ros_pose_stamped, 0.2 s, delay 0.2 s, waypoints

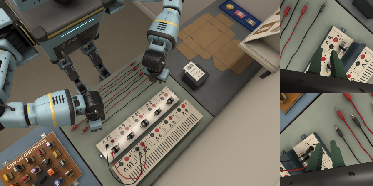R 506 -207 122, 12 -27 -96, -90 37 -22, 19. L 535 175 178, 12 24 -96, 92 34 20, 19. Base. Camera 721 -186 923, -24 30 -92, 66 74 7
right_pose: {position: {x: 0.5056, y: -0.2072, z: 0.1217}, orientation: {x: 0.542, y: -0.827, z: 0.148, w: 0.023}}
right_gripper: {position: 0.0188}
left_pose: {position: {x: 0.5345, y: 0.1748, z: 0.1778}, orientation: {x: -0.559, y: -0.818, z: -0.133, w: 0.019}}
left_gripper: {position: 0.0188}
base: {forward: 0.0000, left: 0.0000, turn_left: 0.000}

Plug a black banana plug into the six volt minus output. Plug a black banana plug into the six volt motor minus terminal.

right_pose: {position: {x: 0.4952, y: -0.2043, z: 0.1056}, orientation: {x: 0.604, y: -0.758, z: 0.203, w: 0.137}}
left_pose: {position: {x: 0.5107, y: 0.2289, z: 0.1390}, orientation: {x: -0.615, y: -0.753, z: -0.194, w: 0.132}}
base: {forward: -0.0003, left: 0.0000, turn_left: 0.000}
